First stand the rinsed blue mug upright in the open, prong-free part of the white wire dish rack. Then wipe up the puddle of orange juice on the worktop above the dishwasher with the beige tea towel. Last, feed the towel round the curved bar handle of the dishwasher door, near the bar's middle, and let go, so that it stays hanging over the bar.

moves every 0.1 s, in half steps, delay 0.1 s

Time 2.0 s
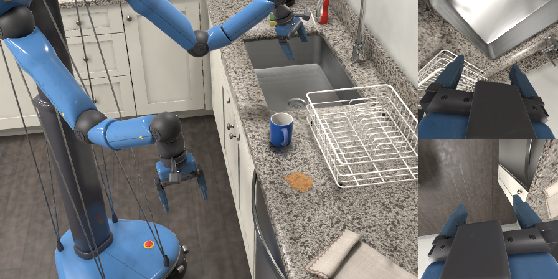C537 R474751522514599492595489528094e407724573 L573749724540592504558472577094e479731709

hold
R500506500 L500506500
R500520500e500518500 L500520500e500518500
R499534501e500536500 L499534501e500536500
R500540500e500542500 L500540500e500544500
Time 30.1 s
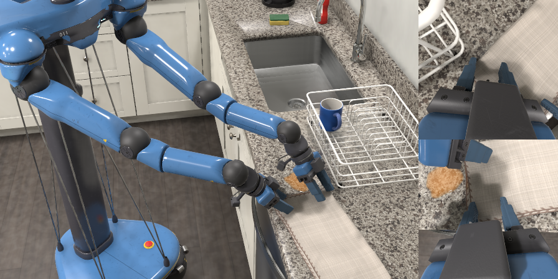C537 R547799568567572518527500404047e433748585 L578799577550579463440501420047e486748648

hold
hold
hold
R501502501 L500500500
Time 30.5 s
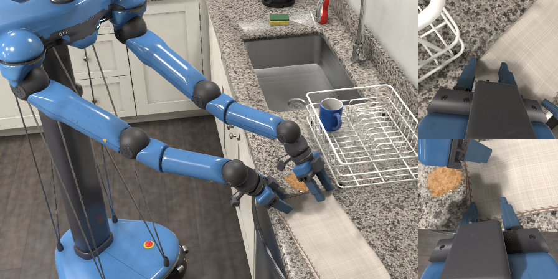C537 R547799567567572518526500404047e432748585 L578799577550579463440501420047e486747648

R501504501 L500500500
R501502501 L500500500
R501502501500500500490 L500500500500500500490
R503502503500500500490 L500500500500500500490
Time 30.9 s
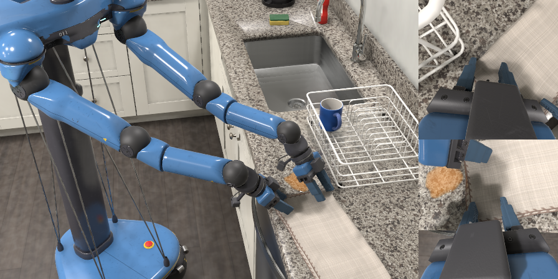C537 R547799568567572518526500404047e433746585 L578799577550579463440501420047e487747648

R503502503500500500490 L501500499500500500490
L501502499500500500490
R500504500500500500490
R500504500
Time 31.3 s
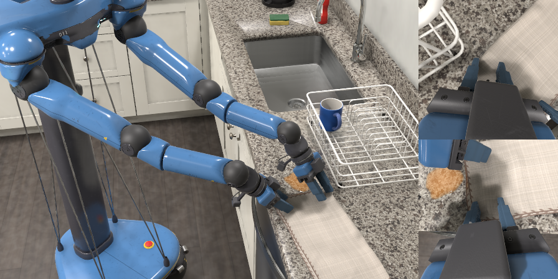C537 R547799568568571518526500404032e434746585 L579799577550579463440501420037e487746648

L501502499500500500495
hold
R503506500
hold
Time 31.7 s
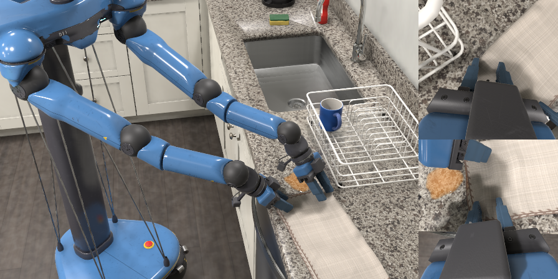C537 R548799568568571518526500404032e434744584 L579799577550578463440501420032e487745647

R499504501499500501503
hold
R500506500500500500490 L501504499500500500490
L500504500500500500490
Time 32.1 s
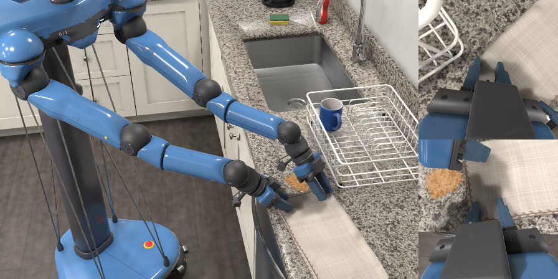C537 R548799568568571518526500404035e434745585 L579800576550578463440501420022e487745647

R500506500501500501490 L496504501500500500490
R501508501501500501490 L496504499500500500490
R501508501499500501490 L497504497501500501494
R500508500499500501490 L496506499501500501494
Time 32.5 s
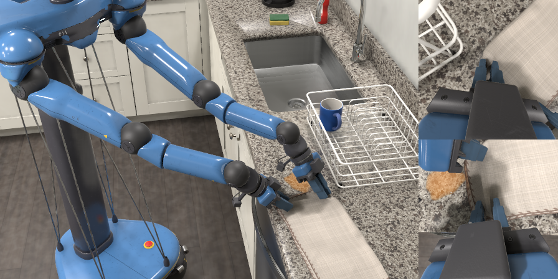C537 R548799568568571519526500404023e435743584 L578799576550578463440501420005e486747648

R499508499500500503490 L496506499
R499508499500500503494 L496506499500500500495
R500508500500500500494 L497508497
R500508500500500500494
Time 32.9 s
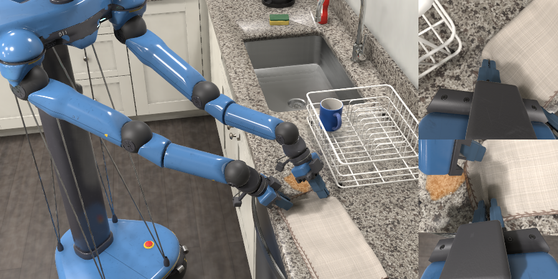C537 R548799568568571518526500404007e435743584 L577799576551578463440501420002e486748648

hold
R499510501 L499508499
hold
hold
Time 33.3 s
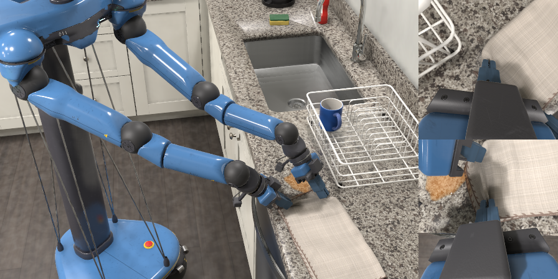C537 R548799568568571518526500403004e435743584 L577799576551578463440501420002e486748648

hold
hold
R501502499500500500500
hold
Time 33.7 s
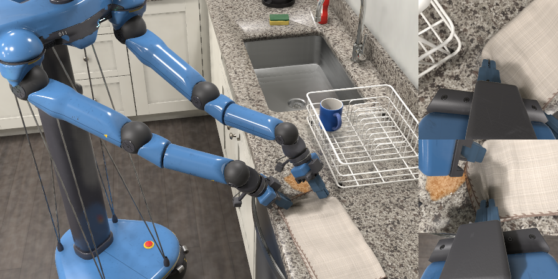C537 R548799568568571518526499403004e435743584 L577799576551578463440501420002e486748648

hold
hold
R501502499
hold
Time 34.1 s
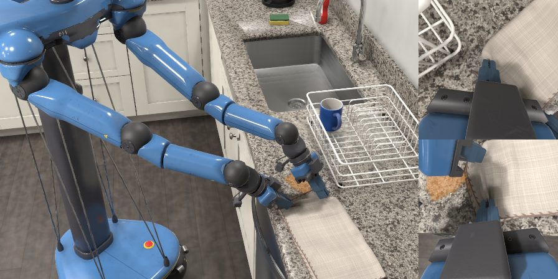C537 R548799568568571518526500403004e435743584 L577800576551578463440501420002e486748648

hold
hold
hold
hold
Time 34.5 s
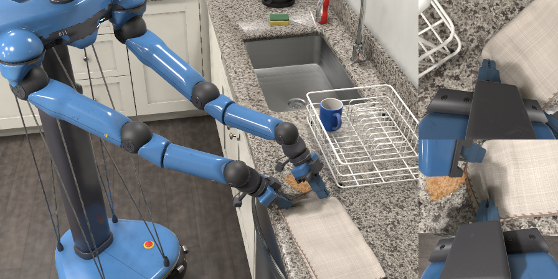C537 R548799568568571518526500403004e435742584 L577800576550578463440501420002e486748648

hold
hold
hold
hold
